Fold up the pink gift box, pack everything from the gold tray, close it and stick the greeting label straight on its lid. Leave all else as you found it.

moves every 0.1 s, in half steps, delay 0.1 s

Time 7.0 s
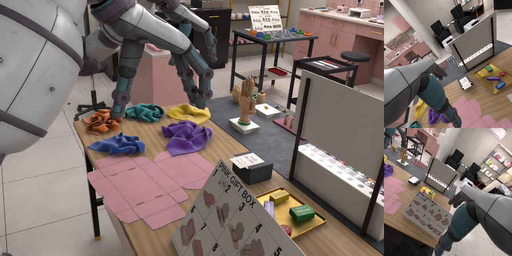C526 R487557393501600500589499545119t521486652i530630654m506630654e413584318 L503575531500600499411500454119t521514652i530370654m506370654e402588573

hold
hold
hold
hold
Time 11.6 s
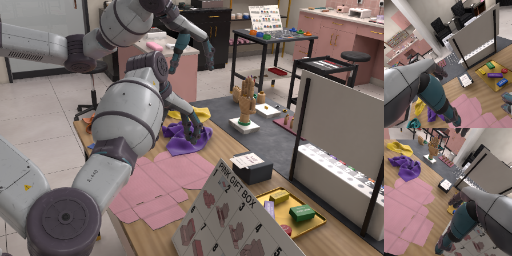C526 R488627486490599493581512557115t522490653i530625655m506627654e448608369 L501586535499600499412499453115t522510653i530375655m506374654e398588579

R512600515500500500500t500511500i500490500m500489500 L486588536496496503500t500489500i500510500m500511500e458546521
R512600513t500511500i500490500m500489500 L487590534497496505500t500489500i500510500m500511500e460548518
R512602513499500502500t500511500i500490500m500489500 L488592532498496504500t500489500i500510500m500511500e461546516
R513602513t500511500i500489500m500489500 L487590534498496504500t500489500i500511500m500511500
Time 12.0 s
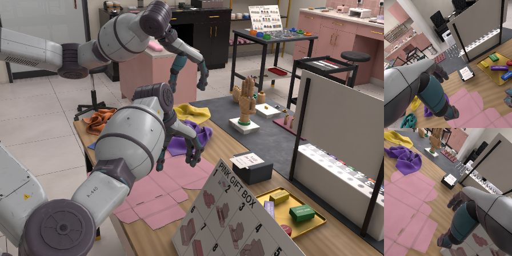C526 R491649490489599493581513557088t522504653i530612655m506613654e443615370 L499605542496600497413495450088t522496653i530388655m506387654e389597585

R514600516t500511500i500489500m500489500 L486588536498496504500t500489500i500511500m500511500
R510602516498500499500t500510500i500489500m500489500 L486590536496496503500t500490500i500511500m500511500
R511602514t500510500i500489500m500489500 L486592536498496504500t500490500i500511500m500512500
R511596514t500509500i500489500m500488500 L487590534498496504500t500491500i500511500m500512500e463532511
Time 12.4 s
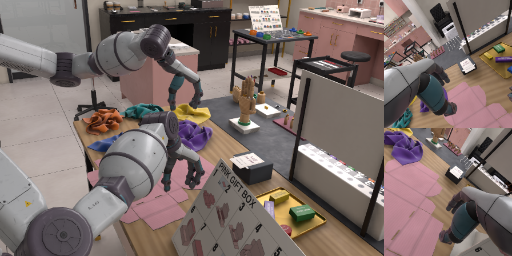C526 R494670493488599492581514557062t522516653i530599655m506599655e439623374 L496625550494600495415492448062t522484653i530401655m506401654e380606588

R507560508t500509500i500489500m500488500 L489590535498496504500t500491500i500511500m500512500
Rt500509500i500494500m500489500 L487588534498496504500t500491500i500506500m500506500e463542497
Rt500510500i500494500m500495500 L487588534498496504500t500490500i500506500m500505500e464544491
R499502497500500500500t500501500 L486590533498494504500t500499499i500503499m500502499e464538495
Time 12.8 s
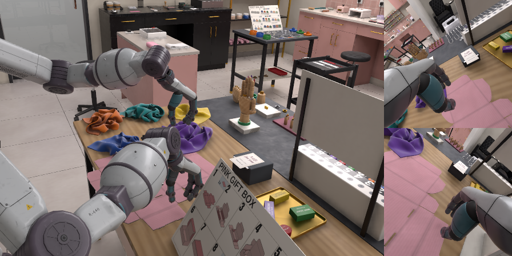C526 R495680495489599492581514557039t522527653i530587655m506585655e437627377 L493644557490599494417489446040t522473653i530413655m506413654e372614589

Rt501512497i500488497m500495498 L487590534t501488497i500512497m500507498e467530499
Rt500501500i500498500m500499500 L488586532499496502500t500499500i500502500m500502500e470526501
Rt500503500i500498500m500499500 L494552521t500499500m500499500
Rt501511497i500494498m500497499 L497518505t500488498i500506499m500503500
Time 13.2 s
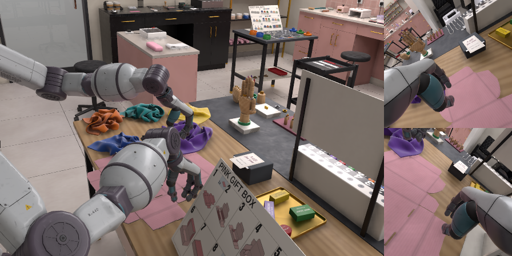C526 R495681495489599492581514557026t522534652i530580654m506582654e437627377 L490663564488599492419486443027t522466652i530420654m506418654e366621588

Rt500499500i500502500m500501500 Lt499502501i500498501m500500501
Rt499498501 Lt500497499i500502499m500501500
Lt499507502i500494501m500498501
R499500502
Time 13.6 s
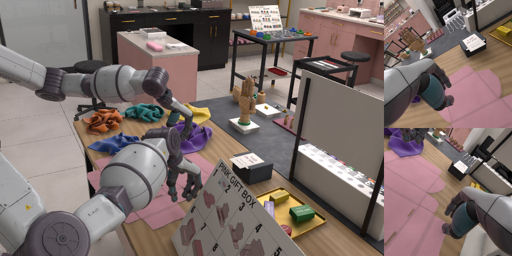C526 R495681495489599492581514557027t522534653i530582654m506583654e437627377 L490663564489599492419486443025t521464652i530420654m506418654e365622588

L516508513t500503501
L544526533
L562538545
L570542549
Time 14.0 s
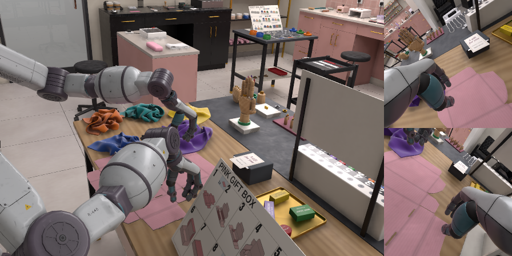C526 R495681495489599492581514557030t521533654i530583654m506583654e437627377 L496667569488599492419486443030t521467653i530417654m506417655e368621586

L568546548
L563550548
R500514500 L554562540501498498500e546484467
R503542504 L545572531
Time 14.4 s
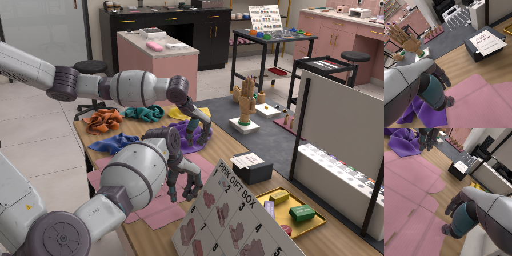C526 R495681495489599492581514557030t521533654i530583654m506583654e437627377 L510678579487599492419485443030t521467653i530417654m506417655e379617579

R503552504 L528568521502500496500
R500538500 L512546508
R498520499 L501524503
R494518499 L496518498
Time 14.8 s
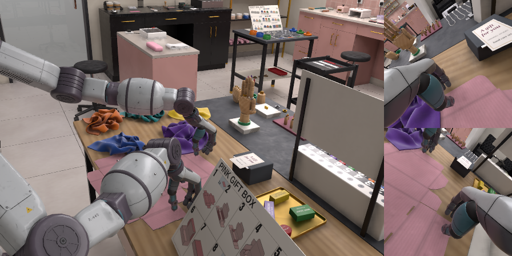C526 R496690495488599492581514557030t521533654i530583654m506583654e435630378 L516690583488599492419485443030t521467653i530417654m506417655e385616573

R496518498 L496518498
hold
R501506498
Ri500502501 L500502500
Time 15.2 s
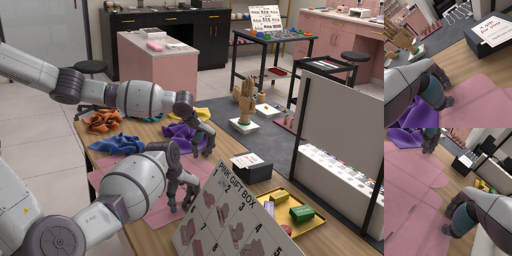C526 R495692495489599492581514557029t521533654i530581654m506583654e434631378 L515692582489599492419486443030t521467653i530417654m506417655e385617572

Ri500503501
R494504495 L495500497
R486500488 L487500491
R477500479499502502500i500502501e494492477 L483500480
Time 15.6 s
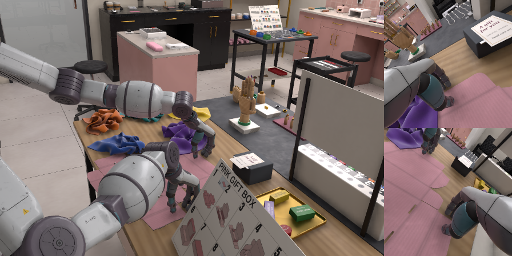C526 R495692495489599493581513557030t521533654i530584654m506583654e434631378 L514692582489599492419486443030t521467653i530417654m506417655e385618572

R469500473499504502500e489494468 L484500470500504500500
R465502467497508501500e483498467 L487498464500508500500
R464502469497508501500i500499500e481500466 L486502461499508502500
R464502469498508499500 L490500462499508502500
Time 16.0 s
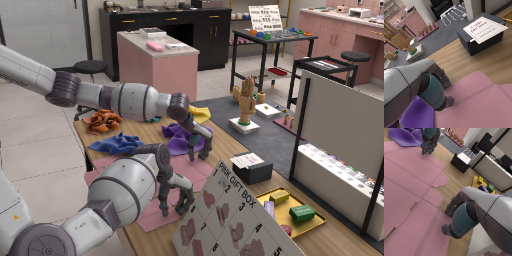C526 R488691489489599493583514554031t521533654i530585655m506584654e431630372 L511692575489599493417487446030t521467653i530417654m506417654e380621574

R465502467499508502500 L490502462500508500500
R465502467499508502500i500499500 L489500463500508500500
R465502467497508501500 L488500462499508502500
R464500469497508501500i500499500 L489502461497508501500
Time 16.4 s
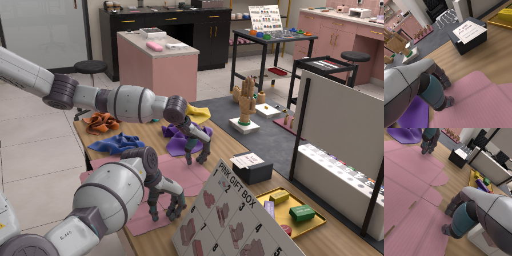C526 R480692482488599494586513549030t521533654i530584655m506584654e426630364 L508692567488599494414487451030t521467653i530416654m506417655e378624574

R466500469499508502500i500499499 L489502461498508499500
R471500474 L486500470500506500500
R477500484 L485500481e492502507
R489496495498500499500 L490498493i500501500
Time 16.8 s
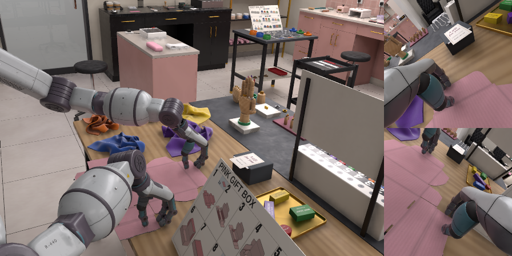C526 R473692476487599494588514545030t521533654i530583654m506584654e422629357 L505692560488599494412487455030t521467653i530416654m506417655e375626574

R501492503 L501492503
R496480498508500493500t500497499i500503500m500502500 L504482497496500504500t500503500i500497500m500497500
R481460484524500479500 L500464482493500514500t500507500i500493500m500493500
R461460467534498468500t500498500e446454399 L500458464491500518500t500510500i500490500m500490500
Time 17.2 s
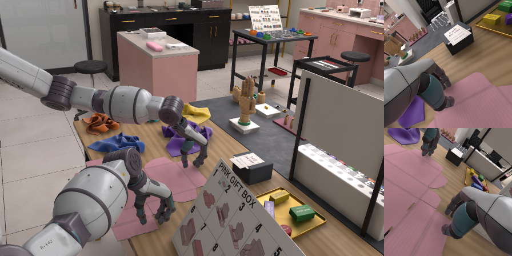C526 R472688476492600498589508546032t521532653i530584654m506585654e421628355 L505690559486599492412484455032t521468653i530415654m506415655e375625575

R441480457539498463500e440438392 L510464454491500518500t500512500i500489500m500489500
R431502459537498467500e439442404 L519482454491500518500t500512500i500489500m500489500
R433508464533496470500e438456424 L526488462494502517500t500512500i500489500m500489500
R440510468530496472500e439470443 L526496466494500517500t500512500i500489500m500489500
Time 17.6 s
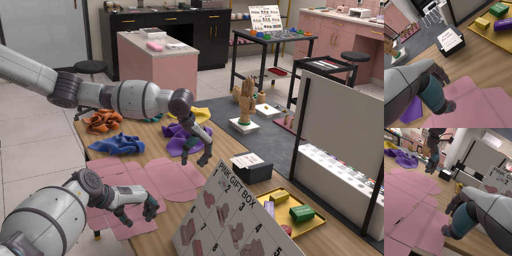C526 R461684469516596525586474544035t521530653i530586654m506586654e409617334 L507683549473595486415469457059t521482653i530402655m506402655e384620570

R455510477521498481500e455484464 L519498476495500511500i500491500m500491500
R480504490511498492500 L508494488i500495500
L501498498500500500500
R499502502
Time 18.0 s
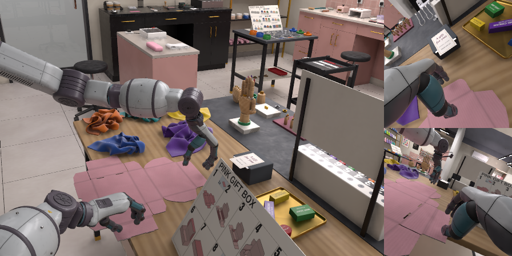C526 R454685466526589537581459542035t521531653i530586654m506586654e400613326 L510682545467593483417463458079t521492653i530392655m506392655e392616563

hold
R497510505500502500500 L501504503
R494524512500504500500 L503514504498502504500
R493528514500504500500 L502520505
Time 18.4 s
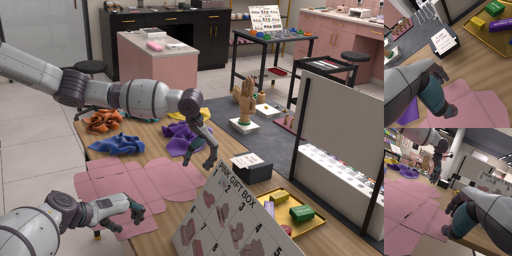C526 R453686467526589536582459541035t521531653i530586654m506586654e399614326 L510683546466593483417462458080t521492653i530392655m506392655e392616563

R498522508 L504518506498502504500
R500518500 L502516505498502504500
R501518498
R501516498t500498500
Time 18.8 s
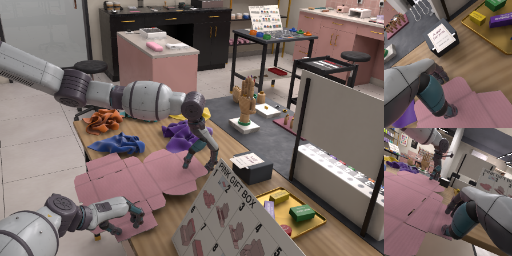C526 R453691468527589536582459540033t521532653i530586654m506586654e397619329 L510687546463591482418459460080t521492653i530392655m506392655e394615560

hold
R502510501 L488502494
Rt499495501 L468502484
L453500478t501500500
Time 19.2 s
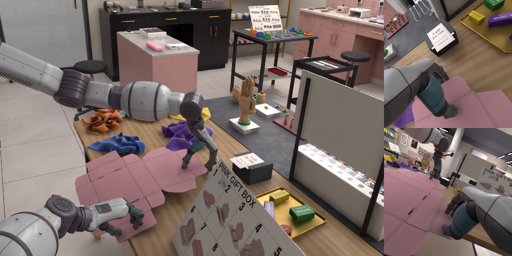C526 R453691468526590536582460540032t522533652i530586654m506586654e396619329 L508686545463591482418459460080t521492653i530392655m506392655e393616561

Rt499494501 L449498477t501499500
R504500502 L464500482500500500500t500495500i500504500m500504500
R504486502t499493501 L490504493501500498500t500492500i500505500m500503499
R521480511498500508500 L505506498502502496500t501477499i500516500m500507499
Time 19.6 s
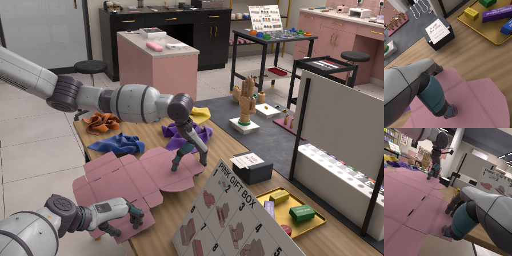C526 R452691468526590536582460540037t520528653i530586654m506586654e397619329 L499686541464592482418460460077t521491653i530392654m506393655e385623566

R548482524495500522500t501500500e572478521 L508504502503502495500t502463494i500524498m500512498
R566486533493498532500t501503500e589478536 L506504505503500495500t502466493i500523497m500513498
R572498539491498536500e574496544 L506508505504500493500t502474493i500518496m500511498
R573506541492498538500t500503500e555518555 L505506503504500493500t502481494i500519495m500515498
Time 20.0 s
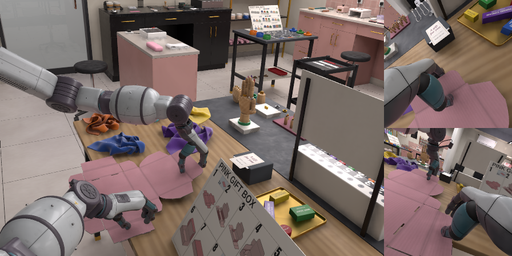C526 R462688473510594532588476542037t521528653i530586654m506586654e409616333 L501687542467593485416464459027t523458649i530416653m506406652e384623566

R550510530495498527500e534520544 L504506502505500491500t502484495i500515497m500513499
R519514512t500501500e512514522 L505508503505500487500t501486496m500511499e485508512
R501518498499500502500e497510505 L504510502506500483500t501487496
R496514498 L504506502509500482500t501486496i500509499m500507500
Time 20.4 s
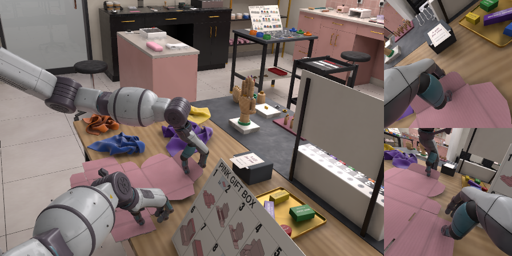C526 R471691478495596529590491543035t521530653i530586654m506586654e416620342 L503689543474596488414471458006t523450648i530427650m506420651e382624567

R498514499 L504504502506500487500t501491498i500506500m500504501
R500520500 Lt500497500i500503501m500502502
R500522500 Lt499501501i500499501m500499502
Rt500498500 Lt499504502i500497502m500497502
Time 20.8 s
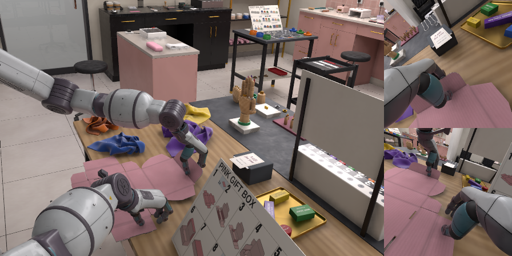C526 R471691478495596529590492543034t522532653i530586654m506586654e416620342 L503689543480598491412478457004t523450649i530427652m506424652e379626569

Lt499506502i500496501
R500520500 Lt499507502m500497501
Rt499497501 Lt500506501i500499500
Rt498497501 Lt499506501m500498500
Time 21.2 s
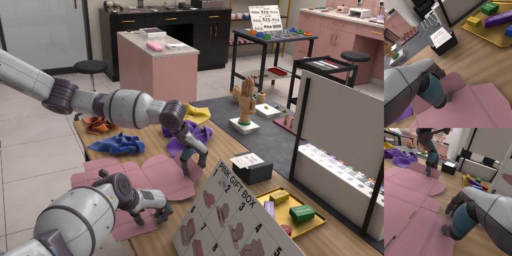C526 R471692478494596528590493544034t522532652i530586654m506586654e417620342 L503690543480598491412478457014t522456651i530422654m506421654e379626569

hold
Rt498496501 L502500501501500498500t499504501i499500500
Rt498496502 Lt500503501
hold
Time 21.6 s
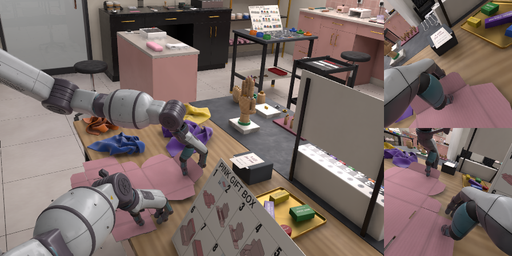C526 R471692478494596528590493544034t522531652i530586654m506586654e417620342 L503690543481598491412478457019t522460652i530420654m506420654e379626569

Rt497496502
Rt497495501 L503500499502500496500t500500501
Rt497495501 L501498498505494491500t501495499i500505499m500502500
L499498497507488486500t501489497i500509498m500504499
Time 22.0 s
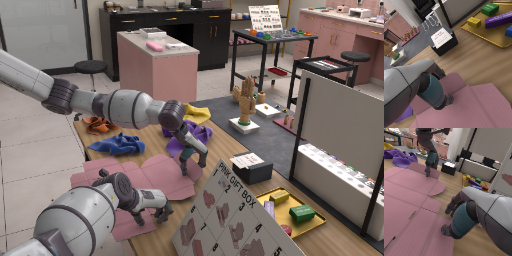C526 R471691478494596528590493543034t522531653i530586654m506586654e417620342 L503690543482598491412480456021t521461653i529420654m506420654e379627569

Rt497495501 L498498495509486482500t502487497
L498500495510488480500t502486496i500510497m500504499
L497500496514492476500t503479492i500515495m500506498
Rt497494500 L496500498518498473500t504474489i500518493m500508497
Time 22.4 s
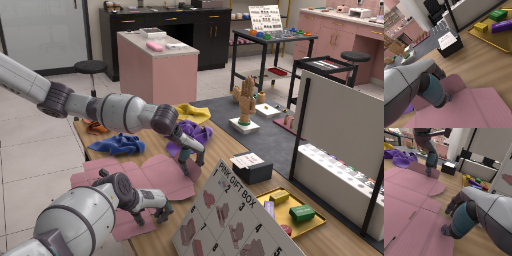C526 R471691478494596528590493543034t522531654i530586654m506586654e417620342 L503689542495600497415494448007t521453651i529427653m506425653e374630569

L495498497515500474500t504475489
L491498495513500478500t504473488i500515494m500507497e466516510
Rt496493501 L488502496512500481500i500516494e470512510
L489504495509500487500t503474488m501508497
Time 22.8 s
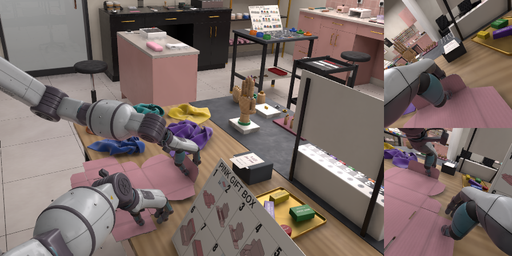C526 R471691478495596528590492543035t522531653i530586654m506586654e417620342 L502688542512599507416514448000t522449650i530430652m506428652e367635571

L493506496i499517493m501509497
L499504497502500496500i498519493m501510497
hold
Lt503474488m500511495
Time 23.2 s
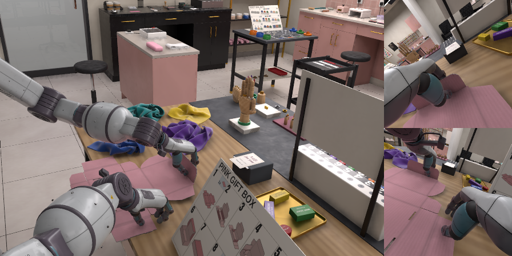C526 R471691478494596528590492543035t521530653i530586654m506586654e417620342 L500689541516598510417519448000t522448650i530430653m506428653e364636572

Li500520492m500511495
hold
hold
L496480496508498488500
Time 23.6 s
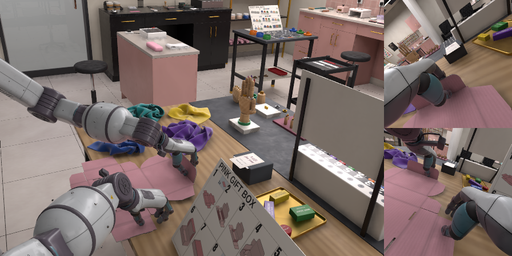C526 R471691478494596528590492543035t521530653i530586654m506586654e417620342 L500689541516598510417519448000t521448650i530431653m505428653e364636572

L488458492515498479500
L481446488516498477500
L479444487513500479500e477504515
L479444487511500483500
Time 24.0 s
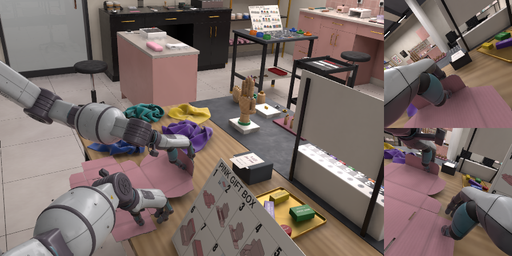C526 R471691478494596528590492543035t521530653i530586654m506586654e417620342 L498679540529594518421534450000t521448650i530431653m505428653e360638573

L479446487512500486500
L474444485509500487500
L466442483509500487500e480500512
L462442481509500487500t504473488m501512495e482498513
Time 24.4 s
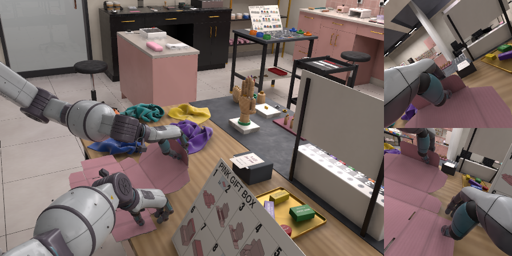C526 R471691478494596528590492543035t521530653i530586654m506586654e417620342 L493666537539589524425546452000t521448650i530431653m505428653e355639576

Rt497494501 L462444478508500488500e484502510
L449448472509500491500e480506508
L437448466509498491500e475508505
L431448463507498490500e474510503
